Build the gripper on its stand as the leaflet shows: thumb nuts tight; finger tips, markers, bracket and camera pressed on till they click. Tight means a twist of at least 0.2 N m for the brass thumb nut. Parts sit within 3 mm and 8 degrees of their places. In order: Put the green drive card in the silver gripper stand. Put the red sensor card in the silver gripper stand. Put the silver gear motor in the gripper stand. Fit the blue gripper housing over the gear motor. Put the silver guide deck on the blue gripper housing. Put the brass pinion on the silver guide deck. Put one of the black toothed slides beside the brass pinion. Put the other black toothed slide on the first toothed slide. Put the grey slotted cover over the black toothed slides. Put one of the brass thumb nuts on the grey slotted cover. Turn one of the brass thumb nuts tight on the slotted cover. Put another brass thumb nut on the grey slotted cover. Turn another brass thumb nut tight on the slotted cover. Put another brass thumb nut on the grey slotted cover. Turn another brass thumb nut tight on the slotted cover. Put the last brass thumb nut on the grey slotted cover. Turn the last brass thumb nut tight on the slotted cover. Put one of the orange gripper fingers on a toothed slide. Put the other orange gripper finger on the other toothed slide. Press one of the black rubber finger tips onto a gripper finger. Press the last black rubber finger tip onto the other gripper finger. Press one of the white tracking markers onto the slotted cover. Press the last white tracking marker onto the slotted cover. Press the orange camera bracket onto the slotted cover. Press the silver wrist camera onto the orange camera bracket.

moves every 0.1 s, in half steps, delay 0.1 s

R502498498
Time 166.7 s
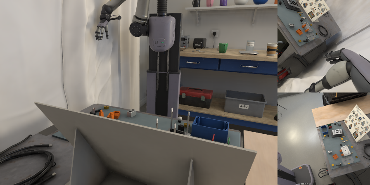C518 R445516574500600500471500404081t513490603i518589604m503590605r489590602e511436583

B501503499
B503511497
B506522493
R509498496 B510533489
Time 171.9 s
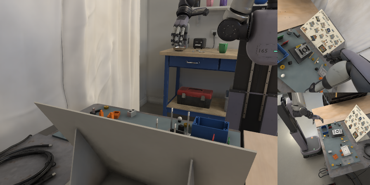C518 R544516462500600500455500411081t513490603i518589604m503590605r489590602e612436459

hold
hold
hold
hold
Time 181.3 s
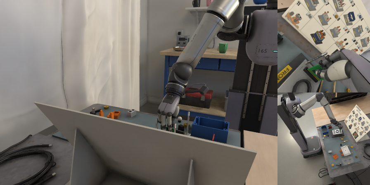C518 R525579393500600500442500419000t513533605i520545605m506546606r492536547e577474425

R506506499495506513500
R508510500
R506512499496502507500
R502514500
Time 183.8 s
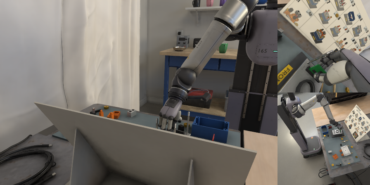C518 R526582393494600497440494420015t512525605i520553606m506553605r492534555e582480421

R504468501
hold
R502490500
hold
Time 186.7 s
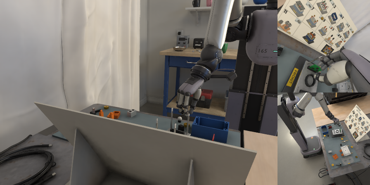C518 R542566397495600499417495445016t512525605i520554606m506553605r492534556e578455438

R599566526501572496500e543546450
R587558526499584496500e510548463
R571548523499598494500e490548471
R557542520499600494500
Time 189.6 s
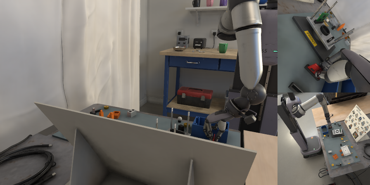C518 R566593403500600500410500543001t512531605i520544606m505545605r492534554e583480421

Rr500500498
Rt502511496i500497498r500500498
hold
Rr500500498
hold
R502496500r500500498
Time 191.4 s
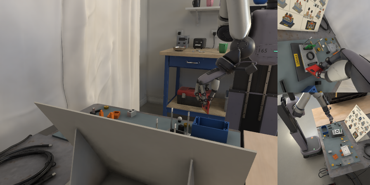C518 R555559405500600499400500497000t511532605i520543606m505546605r492536547e580450441

R420494522502388500500
R424504521500390500500
R437534520500410500500
R452566515500432502500e374580576
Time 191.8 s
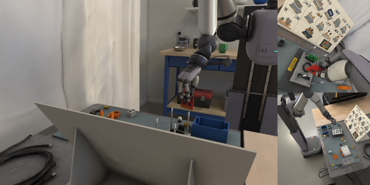C518 R541558409501600500423501436000t511532605i520543606m506547605r492536547e566448456

R472590508500462502500
R489594502
R498580500
R502558498
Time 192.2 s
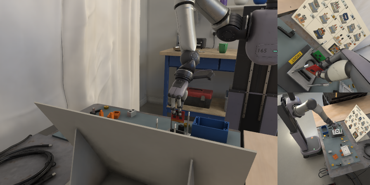C518 R536573410501600500440501420000t511532605i520543606m506547605r492536547e548462465

R502530500
R502512500t505514495i499497498
hold
hold
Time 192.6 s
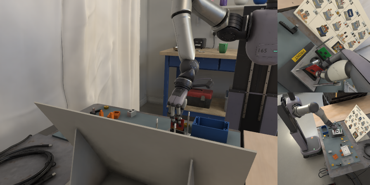C518 R536579410500600500440500420000t511532605i520543606m506547605r492536547e544469464

hold
hold
R500500500497512493500
R500502500494522489500
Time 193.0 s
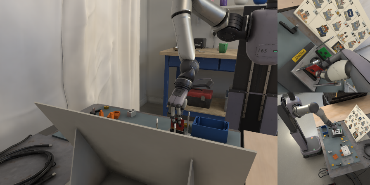C518 R536579410501600500440500420000t511532605i520543606m506546605r492536547e544469464

R500508500494520489500
R502512502495514493500
R502514500
R502514500
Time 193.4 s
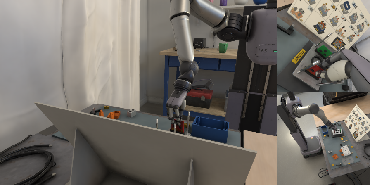C518 R536581410506600496431502427000t511532605i520543606m506546605r492536547e542471465

R502510500
hold
hold
R502500500
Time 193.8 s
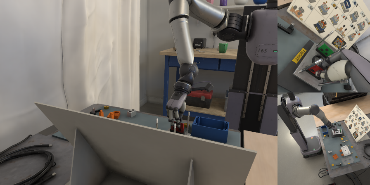C518 R536583410507600496431502428000t511532605i520543606m506546605r492536547e542473465

hold
Rt504511497i499497499m499496499
Rt501504499i500499500m500499500
Rt500499500i500501500m500501500
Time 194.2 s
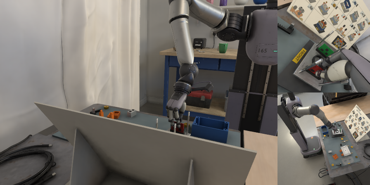C518 R536583410507600496431501428001t512532605i520543606m505547605r492536547e542473465

Rt500498500i500502501m501502500
Rt500497500i499503501m500504500
Rt500496500i500506501m500505500
Rt501494499i499511499m500506500r500499504
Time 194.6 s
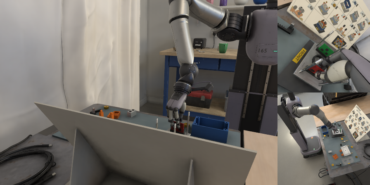C518 R536583410507600496431502428006t511529605i520546607m506549605r492536547e542473465

Rt501496499i500510500m500503500r500498505
Rt501498499r500498506
Rt501500500i501501499r500499505
R502496498r500500504
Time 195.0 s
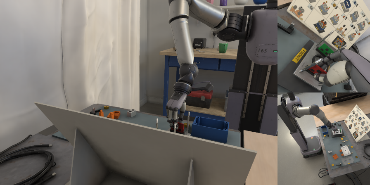C518 R536583410507600496431502428017t512525604i519556607m506553605r492534552e541474465

R502486498
R502474500
R502468500
R502470500
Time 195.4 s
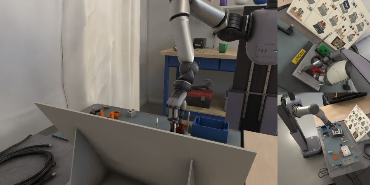C518 R535580410507600496431502428016t513525605i520553606m506553605r492534555e542472465

R502478500
hold
hold
hold
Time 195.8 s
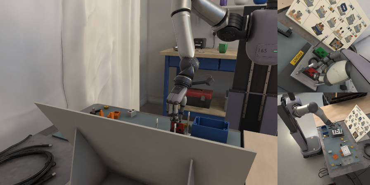C518 R535577410507600496431502428016t513525605i520553606m506553605r492534555e544468466

hold
hold
R502498498
R503500496
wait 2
R502498500
hold
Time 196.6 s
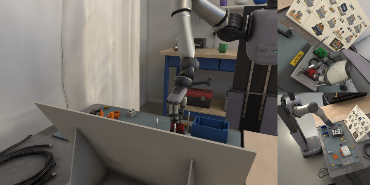C518 R536577410507600496431502428016t513525605i520553606m506553605r492534555e544468465

hold
R502482500t500492500i500508500m500508500
R504466499500498500500t500486500i500514500m500515500
R507448493500496500500
R515440487500492500500
R530444472500484502500
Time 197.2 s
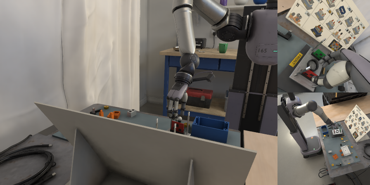C518 R536573410507600496432502427038t513515605i520565606m506565605r492534555e546464466

R546458456502474502500
R561488439501464504500t500499500
R572514427501456504500e509522447
R580536420501454504500e500542439
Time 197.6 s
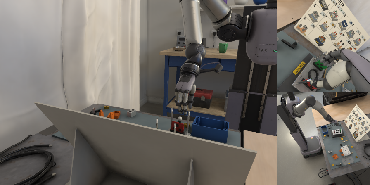C518 R543565403506600497442501418044t513511605i520567606m506568605r492534555e552458462

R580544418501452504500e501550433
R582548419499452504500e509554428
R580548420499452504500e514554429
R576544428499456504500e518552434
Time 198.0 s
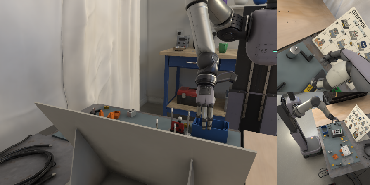C518 R556572389503600500468501405045t512511605i520567606m506568605r492534555e553465450

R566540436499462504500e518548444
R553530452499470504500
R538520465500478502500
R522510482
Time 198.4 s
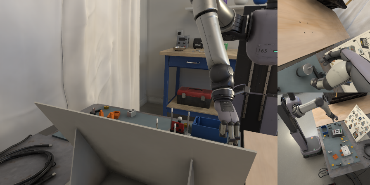C518 R567580377501600500492500400045t512511605i520567606m506568605r492534555e557474439

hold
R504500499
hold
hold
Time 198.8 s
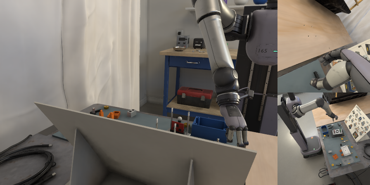C518 R570581375501600500497500400045t512511605i520567606m506568605r492534555e558475437

R496498518500516502500
R490498539500534502500
R481498563500558502500
R478500579500572502500
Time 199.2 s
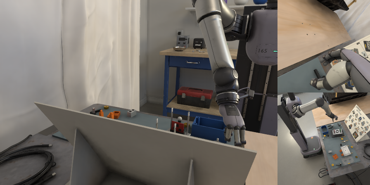C518 R569581377500600500489500401045t512511605i520567606m506568605r492534555e558474438

R478500575500566502500
R484500558500552502500e496494507
R491500533500532500500e494498507
R497500516
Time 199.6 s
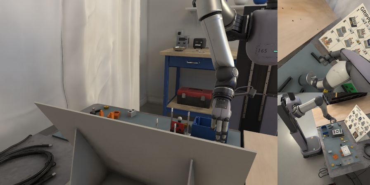C518 R565581389500600499452499412045t512511605i520567606m506568605r492534555e558471439

hold
hold
hold
R502512500
R504526501502498502500
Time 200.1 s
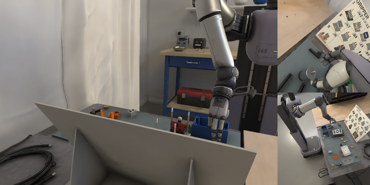C518 R565582391500600500446500416045t512511605i520567606m506568605r492534555e558471440

R504540501
R502546498
R502544500500500500500
R502536500
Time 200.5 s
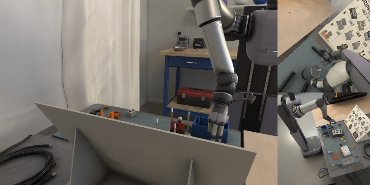C518 R565588391499600500447500415045t512511605i520567606m506568605r492534555e557477437

R502522500
R502510500
hold
Rt500505500i500495500m500496500
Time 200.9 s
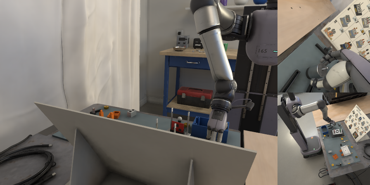C518 R565593391499600500447500415045t512511605i520567606m506568605r492534555e557481436

Rm500495500
Rt500505500i500495500
Rt500505500i500494500m500495500
Rt500504500i500493500m500495500
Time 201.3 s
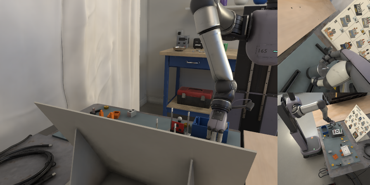C518 R565593391499600500447500415036t513515605i520563606m506564605r492534555e557481436

Rt500504500i500494500m500495500
Rt500504500i500496500m500495500
Rt500500499i500499499m500495500
Rt500501500i499496499m500499500
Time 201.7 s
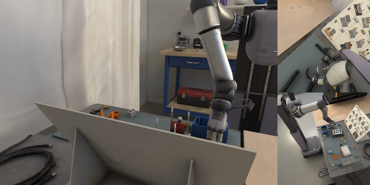C518 R565593391499600500447500415028t513518605i520558606m506559605r492534555e557481436

Rt501510498i499493498m499497498r500500499
Rt502519496i499490498m499494498r500500497
Rt502524493i498488497m499491497
hold
Ri498487496m500491496r500500498
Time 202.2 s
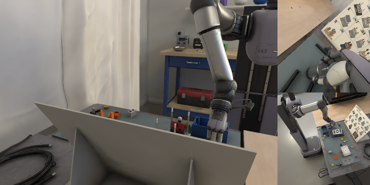C518 R565593391499600500447500415025t513519605i520557606m505557605r492534553e557481436

Rr500500498
Rr500500498
hold
Rm500491497r500500498
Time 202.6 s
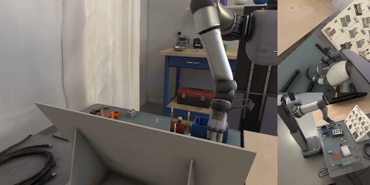C518 R565593391499600500447500415025t512519604i520556606m505557605r492534550e557481436

R502496500
R502482500
R500462500500502500500r500501498
R493440503500510500500
R480426506500524500500
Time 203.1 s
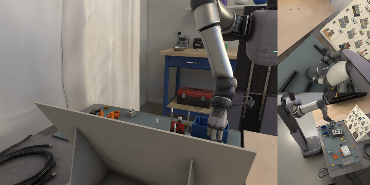C518 R565589391500600500446500416025t512519604i521556606m505557605r492535548e557479437

R456430515500552500500e514440521
R430444522500580500500r500501499e513454517
R413460527500600500500e511474508
R405472527500608502500e505490503
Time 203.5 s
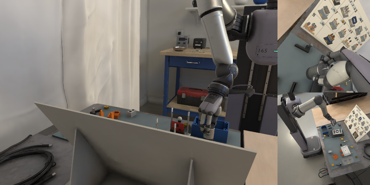C518 R556578394500600500421500439025t512520604i521556606m506557605r492536547e559469440

R404478529500610502500
R404482531500610500500
R412488529500602500500
R423496525500588500500
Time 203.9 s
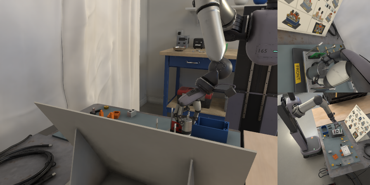C518 R539575399500600500400500500025t512520604i521556606m506557605r492536546e559468441

R449510518502558500500
R476520509502532500500
R493516505
R500508502500504502500
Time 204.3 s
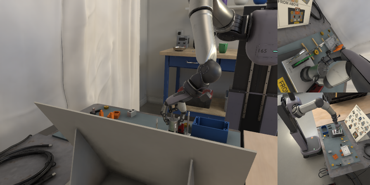C518 R530577402500600501406500534025t512520604i521556606m506557605r492536546e556473441

R502500500
hold
hold
R502504500
R502510502498500500500
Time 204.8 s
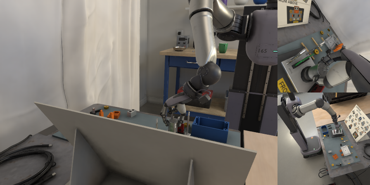C518 R530578402500600500406500534025t512520604i521556606m506557605r492536546e556475440

R502514502
R502514500
R504514501
R504512501
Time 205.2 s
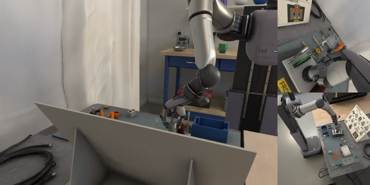C518 R530580402500600499406500534025t512520604i521556606m506557605r492536546e555476440

R504508501
hold
hold
Rt503517496i498490498m500493498
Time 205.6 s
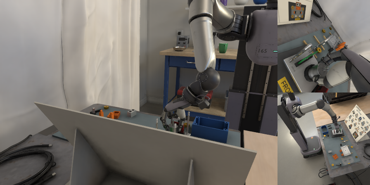C518 R530582402500600499406500534025t512520604i521556606m506557605r492536546e555478439

Rt501506499i499497499m500497499
Rt500499500i500501500m500501500
Rt500498500i500502500m500502500
Rt500497500i500503500m500503500
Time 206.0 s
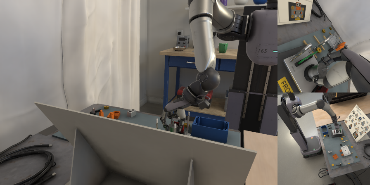C518 R530582402500600499406500534028t512518605i520558606m506558605r492536546e555478439

Rt500496500i500504500m500504500
Rt500494500i500507500m500507500r500499504
Rt500497500m500505500r500499505
Rr500500506
Rr500499505
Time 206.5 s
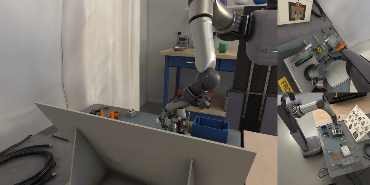C518 R530582402500600499406500534040t512513605i520564606m506565605r492535549e555478439

R502496500r500499504
R502486500
R502474500
R502458500r500500501
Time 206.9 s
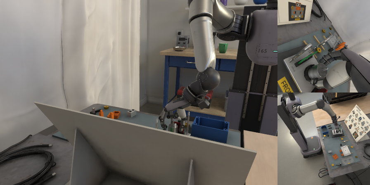C518 R530582402500600499406500534040t512513605i520566606m506565605r492534555e555477439

R502450500
R502452500
R502462500
R504478501
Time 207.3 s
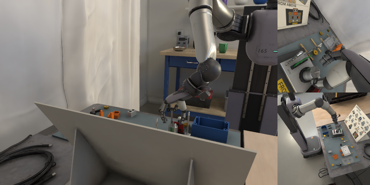C518 R530574402500600499406500534040t512513605i520566606m506565605r492534555e555472442

hold
hold
R502496500
hold
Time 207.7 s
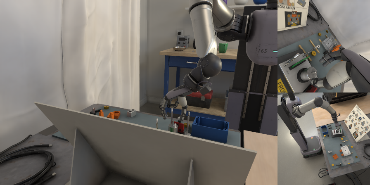C518 R530572402500600499406500534040t512513605i520566606m506565605r492534555e555470443

hold
Rt500495500i500507499m500503500r500500501
Rt500481499i499522496m499515499r500499511
Rt499467493i498532491m499527495r498520535
Rt500464487i497537485m498539487r496552540
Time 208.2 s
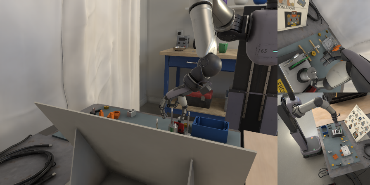C518 R530571402500600499406500534051t512508605i520573605m506569605r492534558e555470443

Rt500472486i498526487m498530489r495576520
Rt501485488r500562500
Rm499509495
Rt501498497r502511494
